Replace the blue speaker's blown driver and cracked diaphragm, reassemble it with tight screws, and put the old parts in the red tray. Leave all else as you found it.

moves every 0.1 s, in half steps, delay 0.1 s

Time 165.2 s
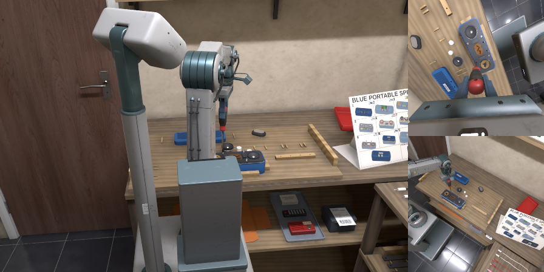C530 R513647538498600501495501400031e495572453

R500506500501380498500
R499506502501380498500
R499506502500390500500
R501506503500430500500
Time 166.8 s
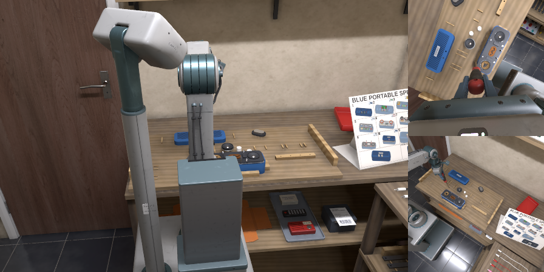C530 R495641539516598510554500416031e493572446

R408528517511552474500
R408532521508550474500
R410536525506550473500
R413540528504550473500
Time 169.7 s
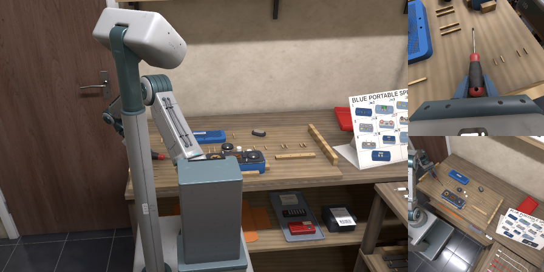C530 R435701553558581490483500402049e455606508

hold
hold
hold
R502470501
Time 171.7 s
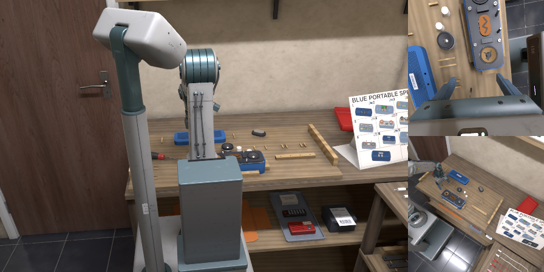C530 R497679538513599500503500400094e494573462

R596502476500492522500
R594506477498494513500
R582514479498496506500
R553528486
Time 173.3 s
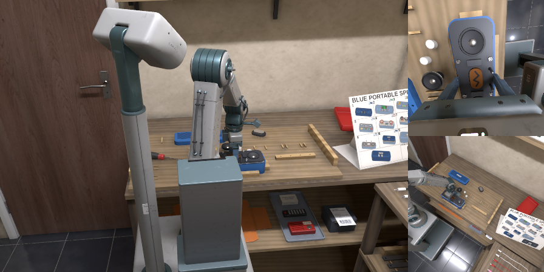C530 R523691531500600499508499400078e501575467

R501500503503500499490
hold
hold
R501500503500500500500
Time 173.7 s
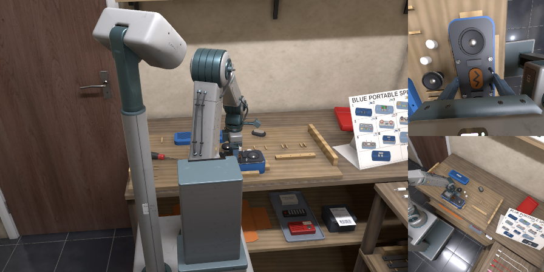C530 R523691531500600500508500400078e501575467

hold
hold
R501494503
R501488503
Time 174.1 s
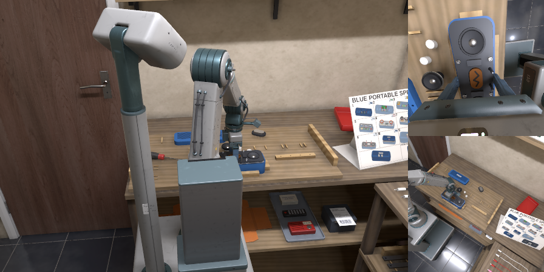C530 R523691531500600500508500400078e501575467

R501482503
R499484502
R499490502
hold
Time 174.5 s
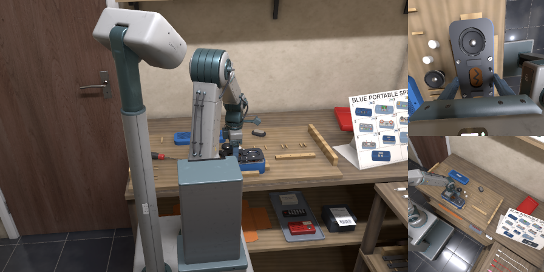C530 R523688531500600500508500400078e500574465

hold
hold
R502470501
R503444502
R517442507
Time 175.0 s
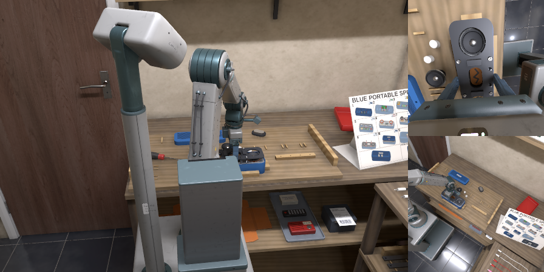C530 R523685531500600500508500400078e500574464

R536454510
R564470517
R585482524
R596494530
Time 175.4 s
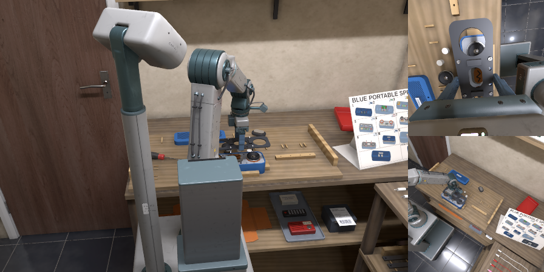C530 R531675533500600500508500400078e500574462

R599502529
R598508526
R597512528
R597518528
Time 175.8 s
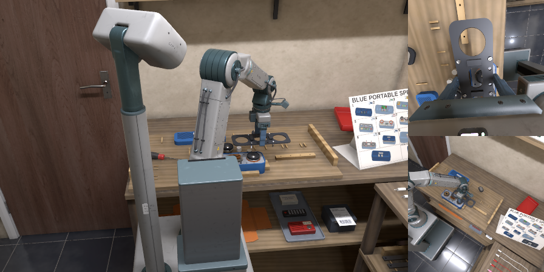C530 R552675539500600500508500400078e509577473

R594524528
R593530527
R591536526
R585548524
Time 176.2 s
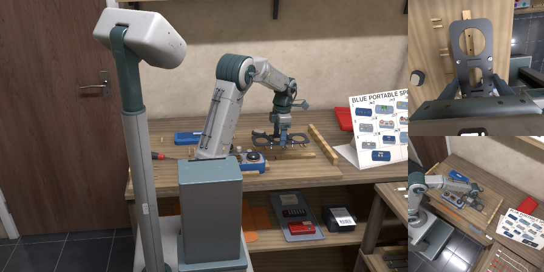C530 R575681546500600499508499400078e524587487

R573560521
R547566516
R523564509
R508550503
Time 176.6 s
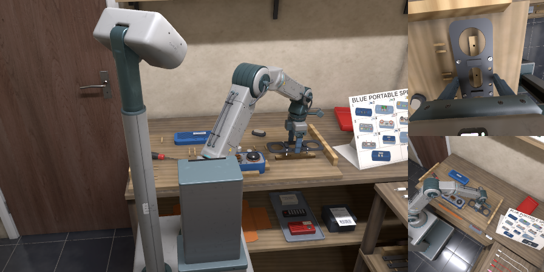C530 R589694550500600499508499400078e534596495

R502536501
R499518502
hold
hold
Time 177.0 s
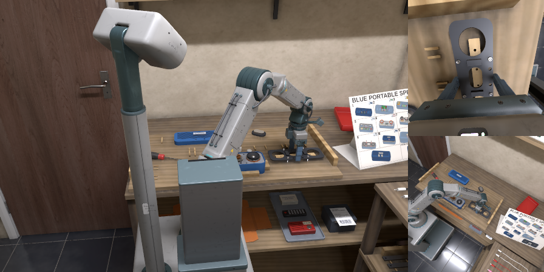C530 R589701550500600500508500400078e535598496

hold
R500500500500500500516
hold
hold
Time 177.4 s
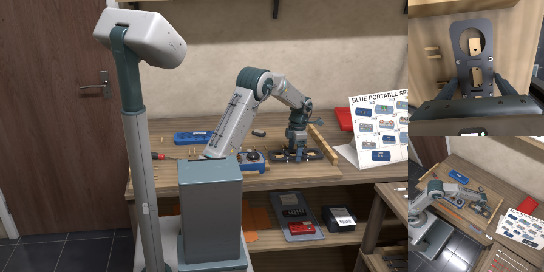C530 R589701550500600500508500400094e535598496

hold
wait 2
R498472499
R494446498
R472440491
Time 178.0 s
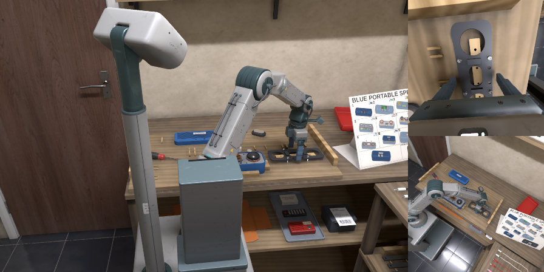C530 R589695550501600500508500400094e533596494

R449452487500500500497
R425460482
R411464478499500502493
R403470475
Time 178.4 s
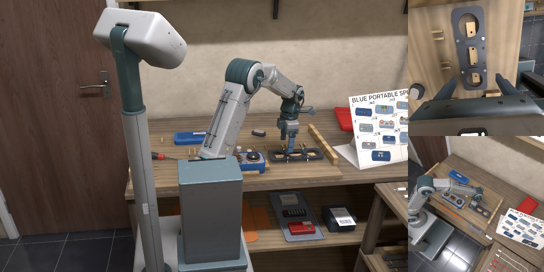C530 R574686546500600500508500400084e523586486

R403476475500500500493
R403480475
R400484475499500502494
R400486475
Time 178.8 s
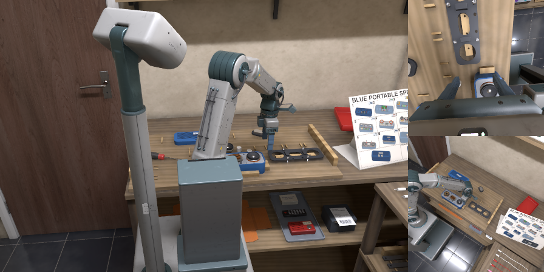C530 R555682542501600501508500400071e514580479

R400488475498500499494
R402490474
R399494474
R400496475
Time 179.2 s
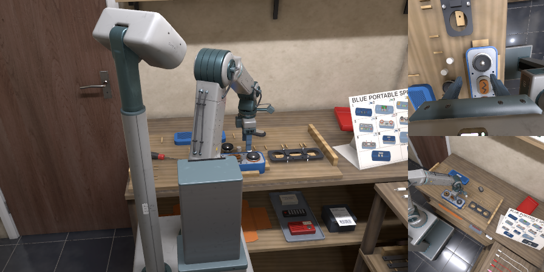C530 R534679536501600500508500400065e503575468

R400500475
R403508475
R411514478
R438526484
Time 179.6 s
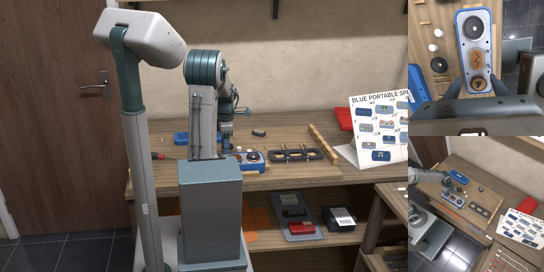C530 R510680530501600500508500400065e496573458

R464538492
R485540497
R496534499
R500522500
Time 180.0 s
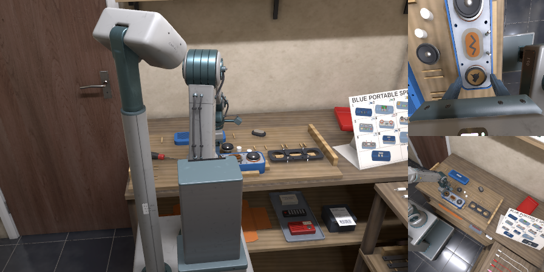C530 R505688529501600500508500400065e496573462

R502512501
hold
hold
R500500500500500500460
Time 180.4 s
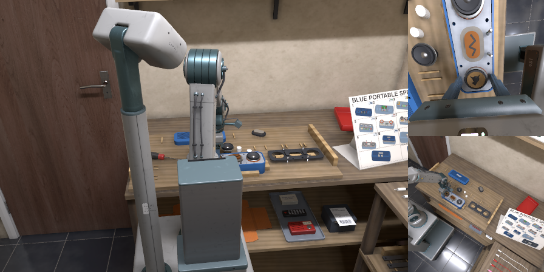C530 R505690529501600500508500400065e496573463

R500500500500500500460
R500500500500500500460
R500500500500500500490
R500500500500500500490
R500500500500500500490
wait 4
R500468500
R502440501
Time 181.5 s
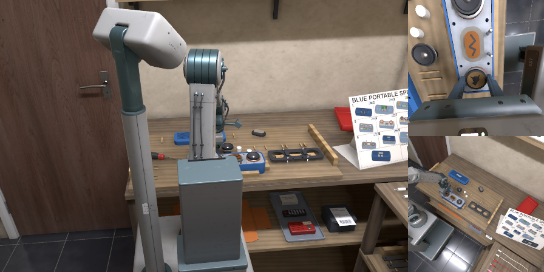C530 R505690529501600500508500400049e496573463

R507436505
R517452514
R539466532
R561480549
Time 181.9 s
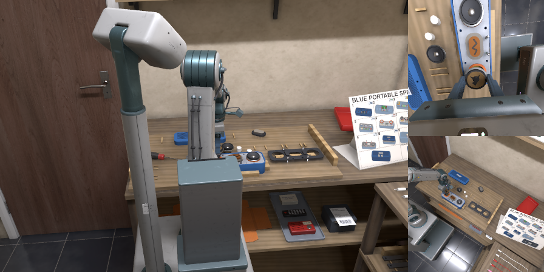C530 R507678531501600500508500400049e495572457

R575490561
R580496564
R581500565
R581504565
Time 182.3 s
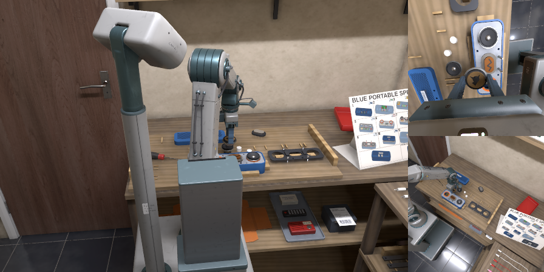C530 R522675543500600499508499400049e500575468

R580506564
R580506564
R580508564
R580512564
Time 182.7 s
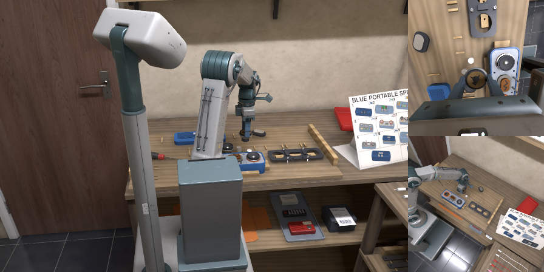C530 R540676557501600499508499400049e508581483

R580514564
R580516564
R578518563
R578522563
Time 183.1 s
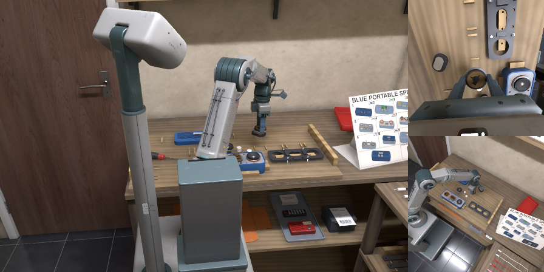C530 R559680573501600499508499400049e521595501

R575530561
R568538556
R548544540
R529546522
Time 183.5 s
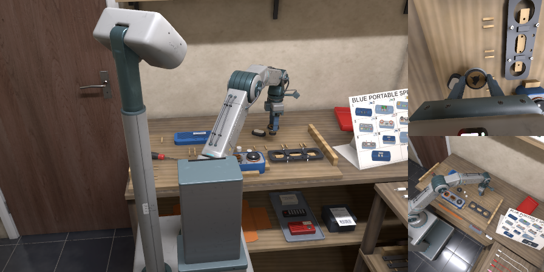C530 R574687585501600499508499400049e531610512

R512540511503500499500
R502532504
R498518499
hold
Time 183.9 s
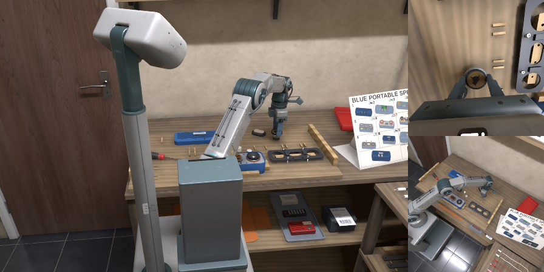C530 R577696587501600500508500400049e533614514

hold
hold
R500500500500500500516
hold
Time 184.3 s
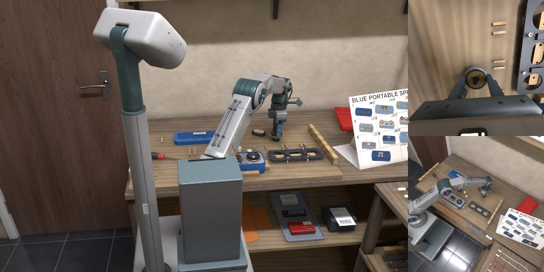C530 R577696587501600500508500400049e533614514

hold
hold
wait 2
R496476499
R489454495
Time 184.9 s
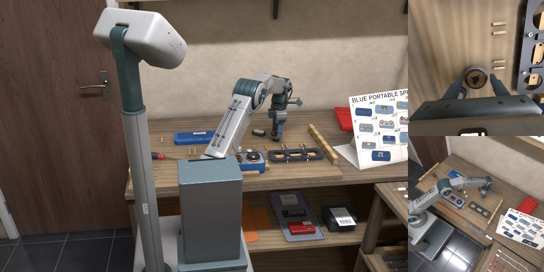C530 R577696587501600500508500400065e533614514

R464450482
R435464470
R415474461
R407484458
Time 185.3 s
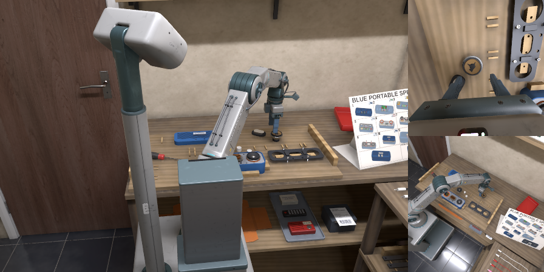C530 R569687584501600500508500400065e528605509

R404492456
R402494455
R402496455
R402500455
